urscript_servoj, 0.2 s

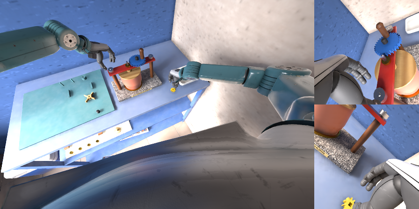R joints 55 50 -79 99 30 -51 59, 505 -239 78, 0 0 -100, 99 11 1, 37, tips 15 20 124, 25 71 126, 6 72 125. L joints 93 28 -102 75 83 -42 15, 606 103 229, 1 0 -100, -81 59 -1, 47, tips 15 -17 125, 24 -79 125, 6 -78 125. Torso joints 408. Base. Camera 100 -18 625, 46 -13 -88, -27 -96 0
servoj([0.9561, 0.8752, -1.3834, 1.7269, 0.5230, -0.8881, 1.0327]) # right
rq_move(157) # right
set_thumb([0.015, 0.020, 0.124]) # right
set_index([0.025, 0.071, 0.126]) # right
set_middle([0.006, 0.072, 0.125]) # right
servoj([1.6190, 0.4854, -1.7748, 1.3016, 1.4529, -0.7277, 0.2659]) # left
rq_move(130) # left
set_thumb([0.015, -0.017, 0.125]) # left
set_index([0.024, -0.079, 0.125]) # left
set_middle([0.006, -0.078, 0.125]) # left
set_torso([0.408])
set_base([0.000, 0.000, 0.0000])

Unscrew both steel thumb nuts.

servoj([1.0275, 0.8718, -1.3297, 1.8115, 0.5774, -1.0725, 1.0803]) # right
rq_move(155) # right
set_thumb([0.015, 0.021, 0.124]) # right
set_index([0.024, 0.073, 0.126]) # right
set_middle([0.006, 0.073, 0.125]) # right
servoj([1.6182, 0.4849, -1.7747, 1.3001, 1.4534, -0.7273, 0.2648]) # left
rq_move(152) # left
set_thumb([0.015, -0.021, 0.124]) # left
set_index([0.024, -0.075, 0.125]) # left
set_middle([0.006, -0.073, 0.125]) # left
set_base([0.000, 0.000, 0.0003])
